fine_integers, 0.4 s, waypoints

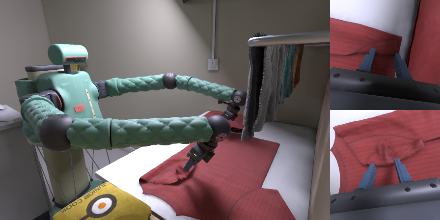R 915 -227 862, -48 14 -87, 29 96 0, 44. L 976 245 860, -48 14 -87, 28 96 0, 44. Base. Camera 1086 -845 1285, -38 88 -29, 92 39 -4
91500,-22667,86228,-3776,-25929,-1006,4414,97648,24501,85954,-3758,-25955,-985,4391,0,0,0

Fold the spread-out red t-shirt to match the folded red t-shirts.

92912,-23435,96954,-6921,-29249,76,4414,98821,24007,95508,-4292,-29525,-313,4391,-2,1,1
